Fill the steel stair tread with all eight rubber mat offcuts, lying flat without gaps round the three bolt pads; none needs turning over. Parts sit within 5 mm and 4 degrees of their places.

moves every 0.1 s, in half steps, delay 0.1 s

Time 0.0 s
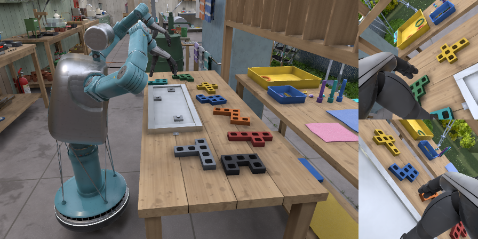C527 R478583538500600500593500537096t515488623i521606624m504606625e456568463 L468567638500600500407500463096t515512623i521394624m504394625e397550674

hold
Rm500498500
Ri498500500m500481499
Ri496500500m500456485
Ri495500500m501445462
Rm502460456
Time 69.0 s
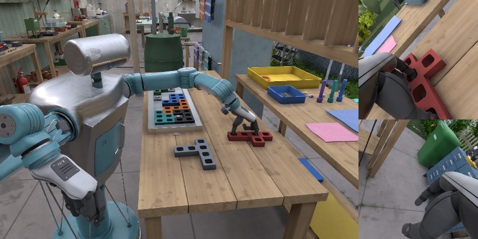C527 R453601338500600500590500456025t515519624i515575626m506543574e374597339 L567632473500600500400500500050t515498624i515410625m507456574e508589538

Lt500495500i500506500
Lt500495500i500506500
Lt500495500i500505500
Lt500497500i500503500
Lt501490500i501510500m500500498
Lt501483499i501517499m500500497
L500496500t501481499i501519498m500500497
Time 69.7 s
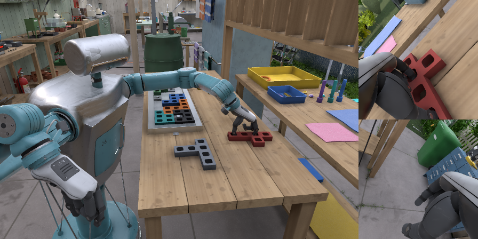C527 R453601338500600500590500456025t515519624i515575626m506543574e374597339 L567632473500600500400500500041t515492624i515416625m507456573e508589538

L500478500t501480498i501520497m500500497
L500456500m500500497
L500442500m500500497e497466494
L500440500m500500497
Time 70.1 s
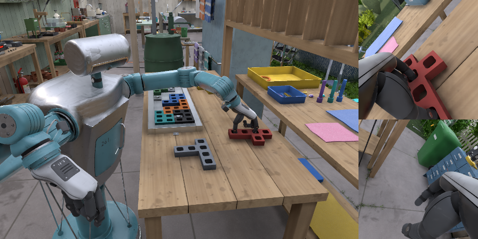C527 R453601338500600500590500456025t515519624i515575626m506543574e374597339 L567628473500600500400500500038t515490624i515418625m507456569e508587537

L500442500
L500448500i502518498m500500497
L500466500
L500486500m500500497
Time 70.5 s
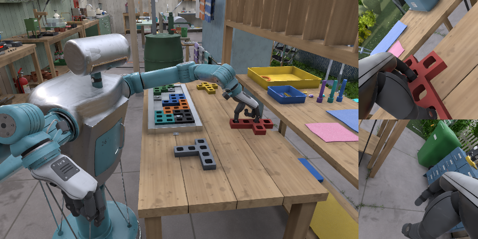C527 R453601338500600500590500456025t515519624i515575626m506543574e374597339 L567616473500600500400500500037t515489624i515419625m507456566e507581536

hold
hold
B500501500
B498505502
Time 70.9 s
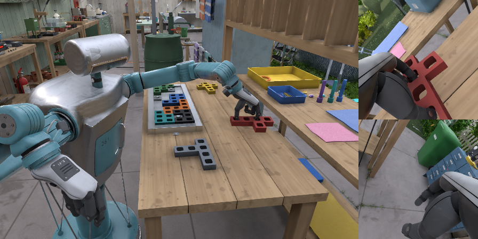C527 R453601338500600500590500456025t515519624i515575626m506543574e374597339 L567614473500600500400500500036t515489624i515419625m507456563e507580536

B496513504
B493522507
B490532509
B487540512
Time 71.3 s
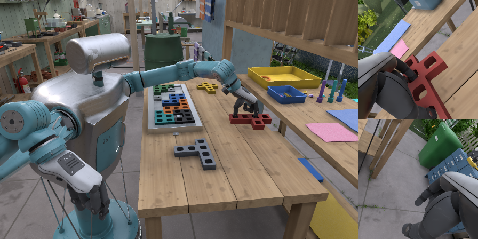C527 R454601344500600500590500457025t515519624i515575626m506543574e376597345 L567614480500600501400500499036t515489624i515419625m507456563e506580543

B484546514
B482552516
B481557517
B480560519
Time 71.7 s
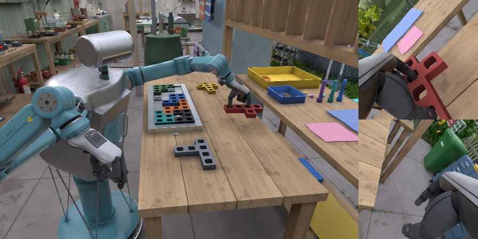C527 R459601372500600500592500462025t515519624i515575626m506543574e381597372 L565614514500600501400500494036t515489624i515419625m507456563e501580577

B479562520
B478563519
B478563519
B479561519
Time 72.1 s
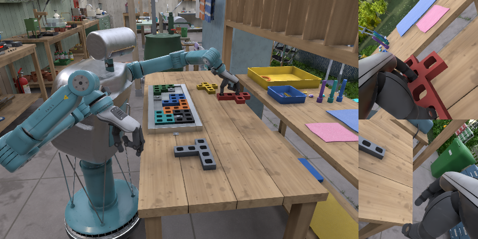C527 R463601402500600500594500466025t515519624i515575626m506543574e385597394 L562615549500600500401500489036t515489624i515419625m507456563e495580605

B481558518
B483553516
B484547514
B486540512
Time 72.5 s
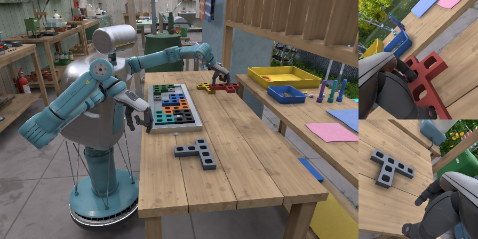C527 R466601434500600500596500472025t515519624i515575626m506543574e388597422 L556615587500600500401500483036t515489624i515419625m507456563e486580638

B489533510
B492524508
B495515505
B498506502
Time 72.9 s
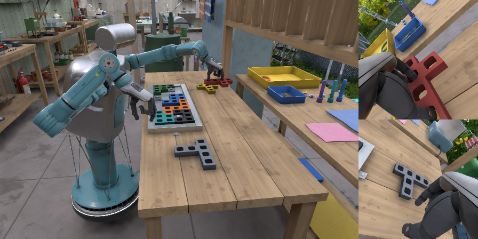C527 R466601453500600500597500475025t515519624i515575626m506543574e389597438 L552615608500600500402500480036t515489624i515419625m507456563e480580657

hold
hold
hold
hold
